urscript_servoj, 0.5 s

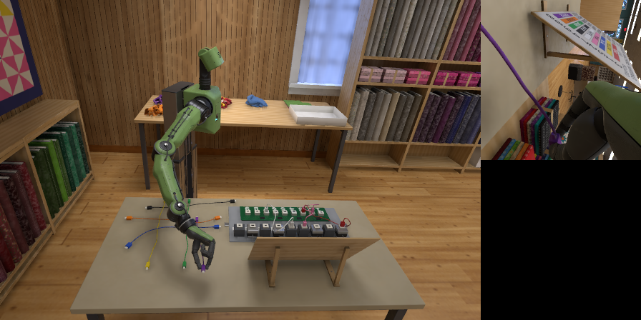R joints -24 78 49 17 19, 379 -808 978, 30 -78 -55, 92 38 -4, 3, tips 15 33 124, 16 57 126, 7 45 63, -10 43 56. Torso joints 758. Base. Camera 659 -1483 1801, -22 85 -47, 96 28 6
servoj([-0.4256, 1.3541, 0.8623, 0.2937, 0.3291])
rq_move(248)
set_thumb([0.015, 0.033, 0.124])
set_index([0.016, 0.057, 0.126])
set_middle([0.007, 0.045, 0.063])
set_ring([-0.010, 0.043, 0.056])
set_torso([0.758])
set_base([0.000, 0.000, 0.0000])

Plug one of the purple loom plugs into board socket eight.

servoj([-0.2932, 1.4949, 1.0398, -0.0883, 0.2474])
rq_move(255)
set_thumb([0.017, 0.045, 0.120])
set_index([0.018, 0.044, 0.121])
set_torso([0.761])
set_base([0.000, 0.000, -0.0006])
